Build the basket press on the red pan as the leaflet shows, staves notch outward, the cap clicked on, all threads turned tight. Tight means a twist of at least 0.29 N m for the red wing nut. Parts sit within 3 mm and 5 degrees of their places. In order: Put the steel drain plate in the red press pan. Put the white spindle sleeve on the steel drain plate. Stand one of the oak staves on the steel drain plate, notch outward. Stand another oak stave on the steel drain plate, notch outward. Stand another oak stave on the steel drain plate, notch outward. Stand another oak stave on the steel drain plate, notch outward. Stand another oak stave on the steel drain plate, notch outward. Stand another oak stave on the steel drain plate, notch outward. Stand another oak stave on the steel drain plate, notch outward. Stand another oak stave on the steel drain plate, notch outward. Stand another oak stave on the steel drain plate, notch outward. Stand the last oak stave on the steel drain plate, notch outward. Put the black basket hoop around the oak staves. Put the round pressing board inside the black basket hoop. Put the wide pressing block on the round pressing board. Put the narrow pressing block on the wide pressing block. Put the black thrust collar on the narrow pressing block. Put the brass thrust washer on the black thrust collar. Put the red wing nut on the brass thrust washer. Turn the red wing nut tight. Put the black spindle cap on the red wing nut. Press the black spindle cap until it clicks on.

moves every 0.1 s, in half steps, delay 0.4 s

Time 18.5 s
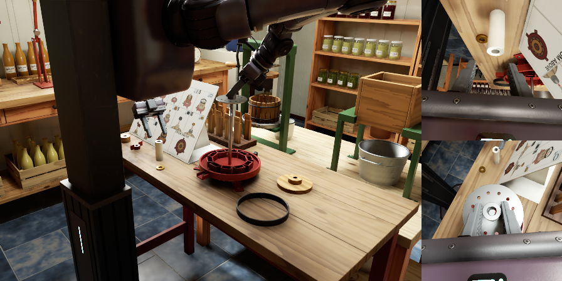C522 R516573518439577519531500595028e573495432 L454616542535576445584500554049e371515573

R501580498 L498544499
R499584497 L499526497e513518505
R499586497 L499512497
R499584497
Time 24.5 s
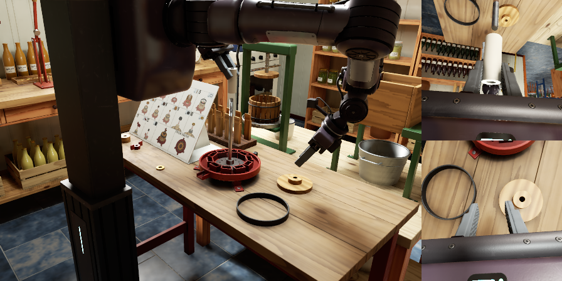C522 R566611478451583526548500588040e567512404 L519558516551576461561500579026e424501589

L496516500
L496512500
hold
hold
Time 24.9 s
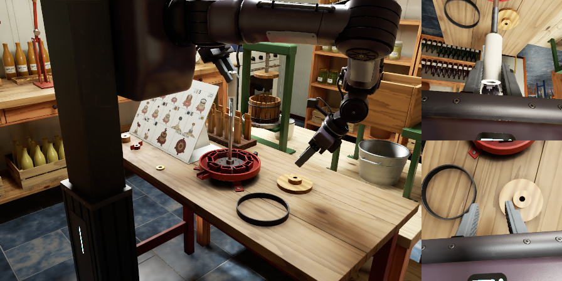C522 R566611478451583526548500588040e567512404 L519561516550577461561500579026e424502589

hold
hold
hold
hold
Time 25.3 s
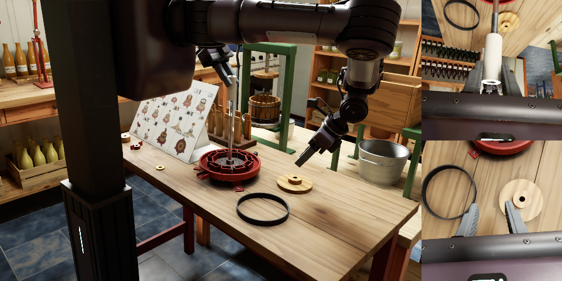C522 R566611478451583526548500588040e567512404 L518564516550577461561500579026e424504589

hold
L496512500
L496528500
L496554500
L496578500e508538502
L496590500e507542500
L496594500
L496594500
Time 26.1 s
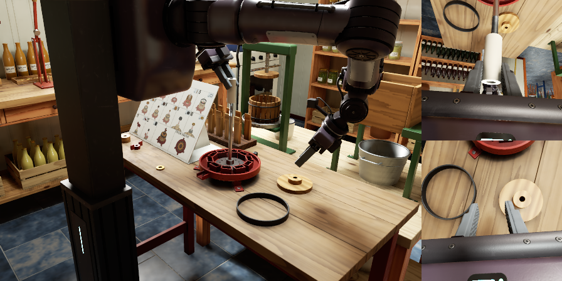C522 R566611478451583526548500588040e567512404 L518566516550577461561500579026e424506589

L497592501
L497590501e511542493
L497586501500498500500
L496572500
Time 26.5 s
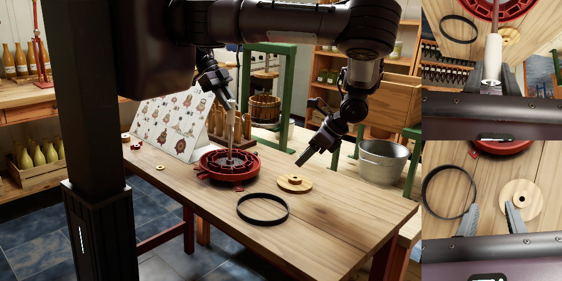C522 R566611478451583526548500588040e567512404 L518586516550577461561500579026e426516589

L497554501500500500500
L497534501
L497518501
hold
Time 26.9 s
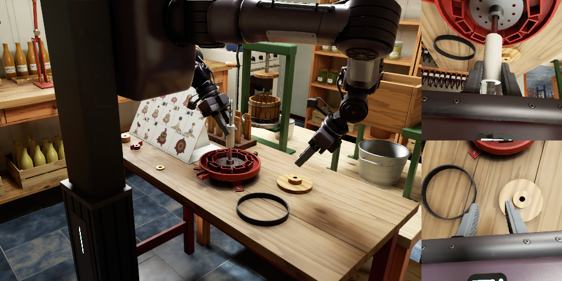C522 R566611478451583526548500588040e567512404 L518606516550577461561500579026e428526588

hold
hold
L497500501500500500513
hold
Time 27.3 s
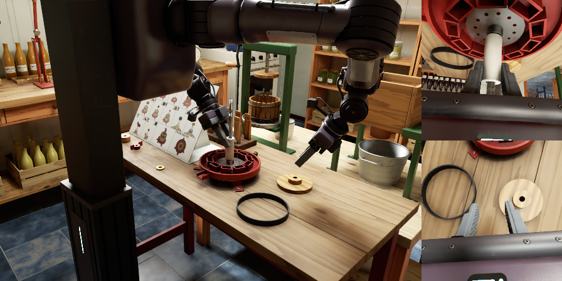C522 R566611478451583526548500588040e567512404 L518615516550577461561501579026e428531586

hold
L496498500
hold
hold
L495492501
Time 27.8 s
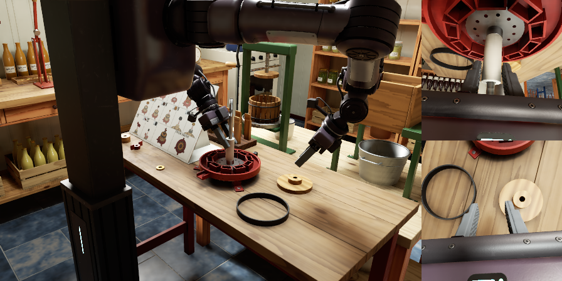C522 R566611478451583526548500588040e567512404 L518615516550577461561501579038e428531586

L487482506
L477466516
L464450526
L471438538506502506500e470448512
L492432553515504514500e507432511
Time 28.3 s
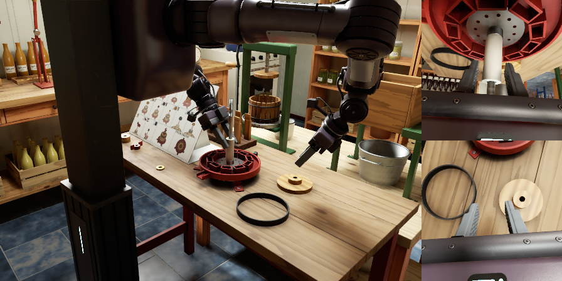C522 R566611478451583526548500588040e567512404 L518615516550577461561501579039e428531586

L521438568521506519495e543430506
L547452578524508523500e577434499
L560470593526510527500
L559488606529510530500
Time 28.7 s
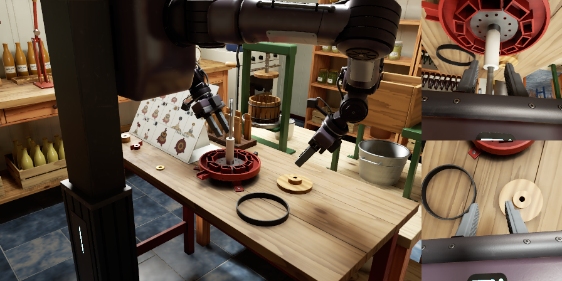C522 R566611478451583526548500588040e567512404 L512605522549579462561500579039e420523589

L546508612529508530500
L525526612527508529500e590476464
L508536602524508526500e576488465
L496538583520508521500e559498470
